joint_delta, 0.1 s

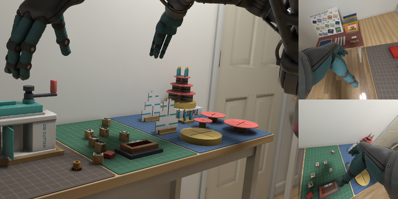R joints 128 30 -106 105 -91 97 -47, 527 -107 302, 18 20 -96, 52 -85 -8, 96, tips 15 -12 123, 21 106 124, 4 106 125, -13 107 122. L joints 4 117 12 115 95 -93 121, 443 455 310, 23 -22 -95, -2 -97 23, 96, tips 15 12 123, 21 -106 124, 4 -106 125, -13 -107 122. Torso joints 333. Base. Camera 8 883 362, 46 -87 -18, -87 -48 7

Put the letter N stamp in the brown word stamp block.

R500501500501499499500500 L497502502499501500501500 B493480569
